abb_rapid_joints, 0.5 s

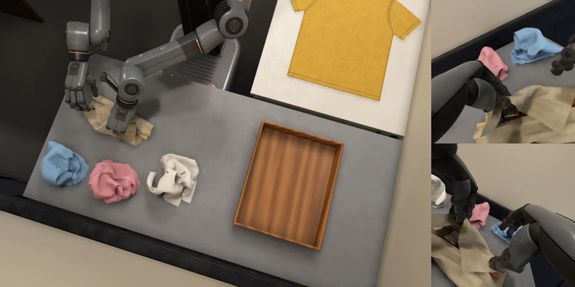R joints -10 14 -19 97 -4 -17 29, 559 -185 105, 45 24 -86, 89 1 46, 57, tips 17 10 123, 27 84 124, 6 84 124, -16 84 121. L joints 33 9 -57 67 3 -48 75, 608 -74 85, 1 -28 -96, -100 -1 -1, 0, tips 16 -40 125, 24 -54 126, 6 -52 127, -13 -47 121. Torso joints 820. Base. Camera 783 347 1165, -19 -6 -98, -30 95 0
T_ROB_R: MoveAbsJ [-10.4,14.1,-18.9,96.6,-3.8,-17.2,28.5], vmax, fine, tool0;
T_ROB_R: g_MoveTo 57.3;
T_ROB_R: Set_thumb [17.1,9.9,123.4];
T_ROB_R: Set_index [26.9,83.6,124.4];
T_ROB_R: Set_middle [5.6,83.7,124.4];
T_ROB_R: Set_ring [-15.9,83.9,121.2];
T_ROB_L: MoveAbsJ [33.2,9.0,-57.1,67.1,3.2,-47.9,75.0], vmax, fine, tool0;
T_ROB_L: g_MoveTo 0.0;
T_ROB_L: Set_thumb [16.5,-40.4,124.8];
T_ROB_L: Set_index [24.1,-54.3,125.8];
T_ROB_L: Set_middle [5.6,-51.9,126.6];
T_ROB_L: Set_ring [-12.6,-47.3,120.7];
Set_torso [819.6];
Set_base [0.0,0.0,0.0];

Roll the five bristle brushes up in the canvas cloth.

T_ROB_R: g_MoveTo 57.6;
T_ROB_R: Set_thumb [17.0,9.7,123.4];
T_ROB_R: Set_index [27.3,83.8,124.4];
T_ROB_R: Set_ring [-16.3,84.1,121.2];
T_ROB_L: MoveAbsJ [33.5,8.7,-57.2,66.3,2.9,-47.6,75.1], vmax, fine, tool0;
T_ROB_L: Set_thumb [18.9,-61.0,117.2];
T_ROB_L: Set_index [23.0,-41.7,120.7];
T_ROB_L: Set_middle [5.6,-43.2,122.2];
T_ROB_L: Set_ring [-12.6,-48.1,120.9];
Set_base [0.2,0.0,0.0];
